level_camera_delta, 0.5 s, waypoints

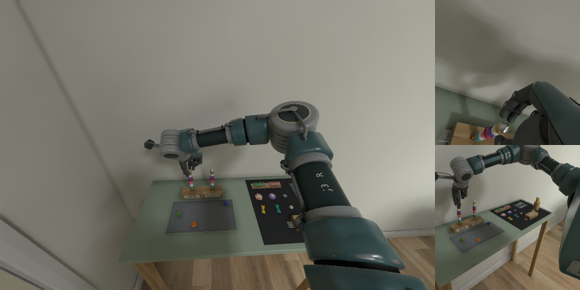R -120 420 469, 1 100 0, 26 0 97, 25, tips 15 27 124, 23 66 125, 7 67 125, -10 40 66, -21 39 60. Base. Camera 574, 0 53 85, 100 0 0

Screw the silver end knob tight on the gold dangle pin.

R501500501499396501499t500500501i500500500m500500500r500500500l500500500 B500500500
